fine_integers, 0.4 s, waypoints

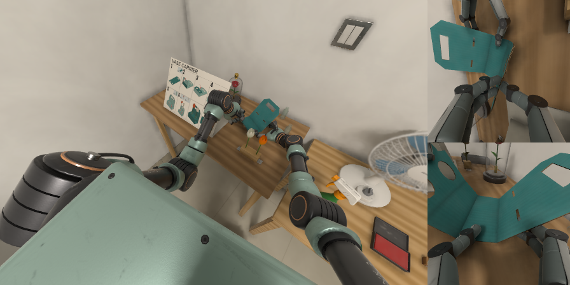R 734 61 22, 58 69 -44, 81 -56 19, 60, tips 0 -40 145, 12 38 147, -12 37 146. L 666 186 98, 56 -23 -79, -73 30 -61, 0, tips 0 9 144, 12 -4 145, -12 -8 147. Base. Head 29 54. Camera 118 36 638, 51 28 -81, 48 -88 0
73414,6142,2226,-20663,-12501,-14176,6015,0,-3968,14539,1151,3828,14655,-1151,3685,14646,66641,18562,9805,-14884,22257,-7558,0,0,883,14434,1151,-378,14471,-1152,-772,14707,0,0,0,5036,9401

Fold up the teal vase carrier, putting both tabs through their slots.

73419,6213,2174,-20660,-12530,-14182,6086,0,-3970,14585,1152,3674,14653,-1151,3723,14650,68250,17238,8097,-15886,23581,-5346,0,0,-306,13883,1151,-82,14310,-1151,561,14101,1,-6,-1,5036,9401
